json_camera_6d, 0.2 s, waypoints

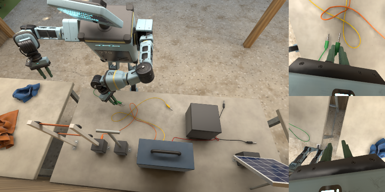R -652 -134 984, 13 75 64, -94 30 -16, 31. L -215 46 1053, 37 64 67, -49 75 -44, 13. Base. Camera 997, -2 -50 -86
{"right": {"position": [-0.652, -0.134, 0.984], "rotation": [0.310, 0.584, -0.750, -0.941, 0.300, -0.155], "gripper": 0.031}, "left": {"position": [-0.215, 0.046, 1.053], "rotation": [0.790, 0.160, -0.592, -0.486, 0.753, -0.445], "gripper": 0.013}, "base": [0.000, 0.000, 0.000]}

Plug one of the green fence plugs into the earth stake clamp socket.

{"right": {"position": [-0.652, -0.135, 0.984], "rotation": [0.323, 0.580, -0.748, -0.936, 0.312, -0.162], "gripper": 0.031}, "left": {"position": [-0.214, 0.047, 1.049], "rotation": [0.782, 0.172, -0.599, -0.501, 0.745, -0.440], "gripper": 0.000}, "base": [0.000, -0.001, 0.000]}
